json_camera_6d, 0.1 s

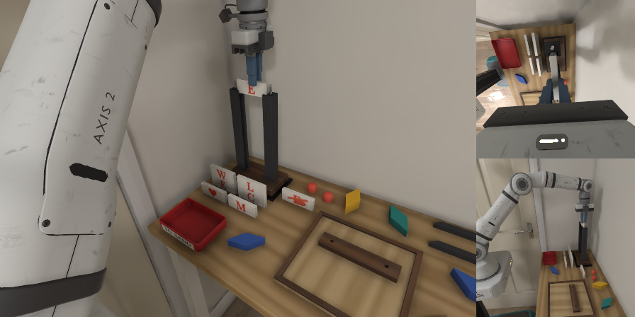R 43 -200 674, 7 83 55, 61 -47 63, 11. Base. Camera 526, -8 -84 -54
{"arm": {"position": [0.043, -0.200, 0.674], "rotation": [-0.787, -0.294, 0.543, 0.613, -0.471, 0.634], "gripper": 0.011}, "base": [0.000, 0.000, 0.000]}

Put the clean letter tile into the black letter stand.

{"arm": {"position": [0.043, -0.189, 0.682], "rotation": [-0.787, -0.280, 0.550, 0.612, -0.473, 0.634], "gripper": 0.000}, "base": [0.000, 0.000, 0.000]}
